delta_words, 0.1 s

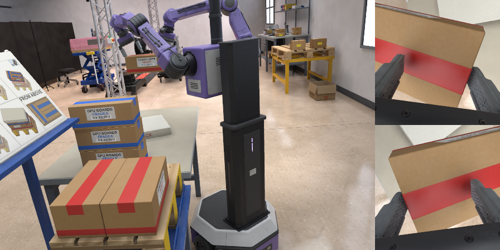R -159 138 1795, -33 94 4, -94 -34 11, 94. L -338 135 1815, 34 94 -6, -93 35 10, 94. Base. Camera 565, -3 32 95, 100 9 0

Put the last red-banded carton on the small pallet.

R left 6 up 8 near 1 cw 1 tipleft 3 L right 15 up 4 cw 1 tipright 3 B463498563
